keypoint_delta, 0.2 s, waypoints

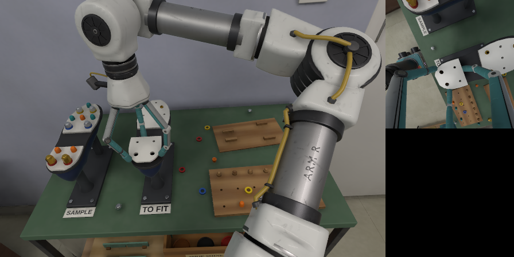R -141 411 390, 0 100 -1, 76 1 65, 71, tips 0 -43 199, 36 20 199, -36 20 199. Base. Camera 590, -4 67 74, 100 6 0

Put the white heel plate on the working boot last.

R501501497512501513489499493t500511498i489493499m513490497 B500500500
